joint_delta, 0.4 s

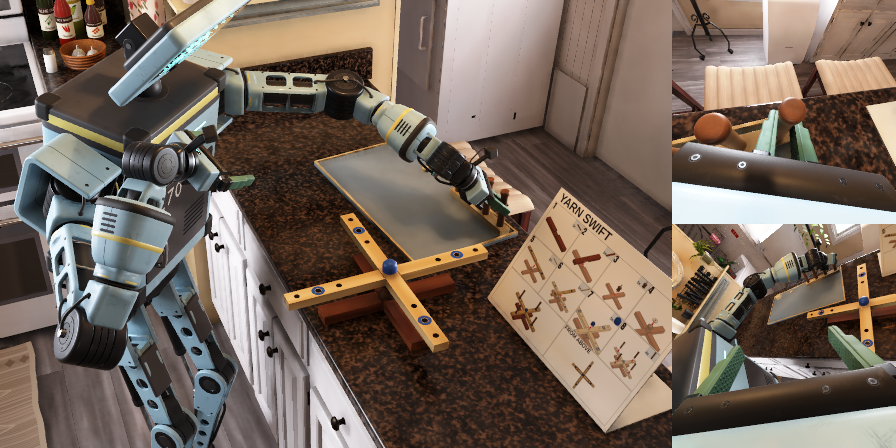R joints 74 50 -16 138 -69 71 34, 281 -115 410, 18 90 -40, 86 -35 -39, 110. L joints 96 36 -105 56 -130 46 68, 726 429 80, 67 33 -66, 42 -91 -3, 17. Torso joints 508. Base. Camera 982 -1272 1209, -31 75 -58, 92 39 1

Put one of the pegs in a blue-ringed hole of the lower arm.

L540523513545523534463484 B500500500
